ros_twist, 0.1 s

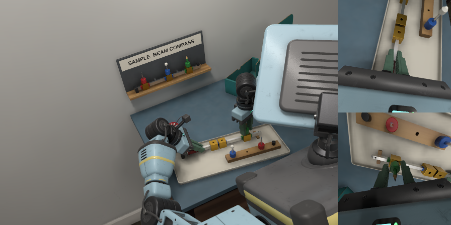R 582 -96 58, 1 0 -100, -32 95 0, 29. L 617 90 26, -11 -68 -73, -98 17 -1, 7. Base. Camera -177 389 898, 76 -20 -62, -38 -91 -17

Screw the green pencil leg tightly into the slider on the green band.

right_twist: {linear: {x: 0.000, y: 0.000, z: 0.000}, angular: {x: -0.01, y: 0.01, z: 1.40}}
right_gripper: {position: 0.019}
left_twist: {linear: {x: 0.000, y: 0.000, z: 0.000}, angular: {x: 0.00, y: 0.00, z: 0.00}}
left_gripper: {position: 0.000}
cmd_vel: {linear: {x: 0.000, y: 0.000}, angular: {z: 0.00}}
